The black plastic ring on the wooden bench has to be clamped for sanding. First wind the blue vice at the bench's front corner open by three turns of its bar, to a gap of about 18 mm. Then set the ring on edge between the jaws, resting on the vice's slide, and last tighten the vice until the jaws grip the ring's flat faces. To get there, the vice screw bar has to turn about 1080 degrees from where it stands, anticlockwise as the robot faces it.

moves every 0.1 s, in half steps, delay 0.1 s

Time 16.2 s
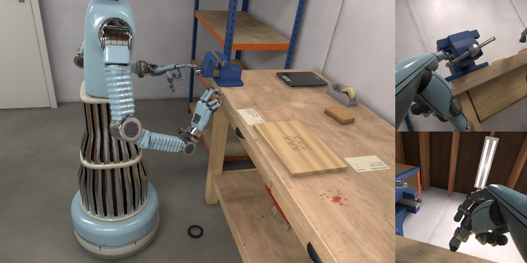C532 R531656567572500569500400500038t516562627i525617627m507616627r491563572l480561562e446660503 L492668635558573465423564505092t516477626i529300593m506437569r491442562l479443557e365648648

R500520504490504515500
R500536506483506528500
R500548506479508539500
R496560505475510544500
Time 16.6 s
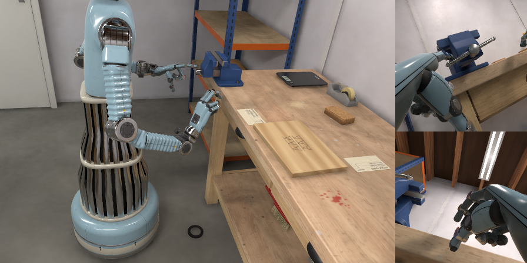C532 R531662568573518566516402509038t516562627i525617627m507616627r491563572l480561562e438659499 L492668635558573465423564505092t516477626i529300593m506437569r491442562l479443557e365648648

R495568502472510547500
R493574497471510549500
R488576491471510549500
R484578486471510549500
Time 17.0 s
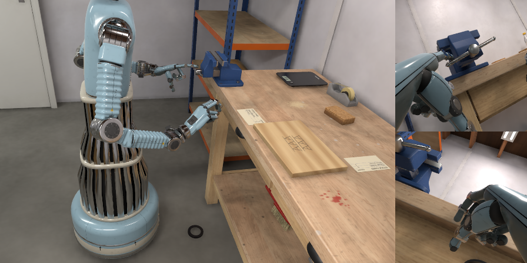C532 R530682568562560551554420527038t516562627i525617627m507616627r491563572l480561562e426656495 L492668635558573465423564505092t516477626i529300593m506437569r491442562l479443557e365648648

R481582482471510549500
R478580479472512547500
R473578475472512547500
R469574469471510549500
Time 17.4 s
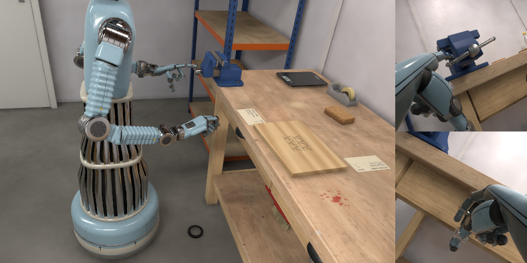C532 R525698563542584534578448535038t516562627i525617627m507616627r491563572l480561562e415656499 L492668635558573465423564505092t516477626i529300593m506437569r491442562l479443557e365648648

R466572466471510549500
R462566464472510547500
R459560461470510546500e484510537
R459550461470510546500e497510531
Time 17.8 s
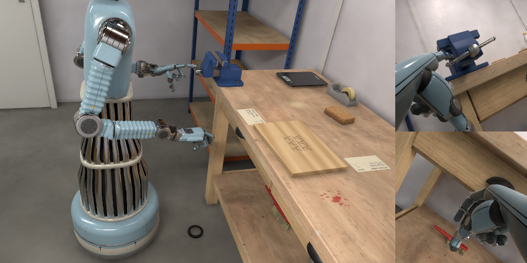C532 R515714555509599512593487535038t516562627i525617627m507616627r491563572l480561562e409658507 L492668635558573465423564505092t516477626i529300593m506437569r491442562l479443557e365648648

R460542464473510543500
R470530472481508533500
R481518482488504521500
R492508493494502511500
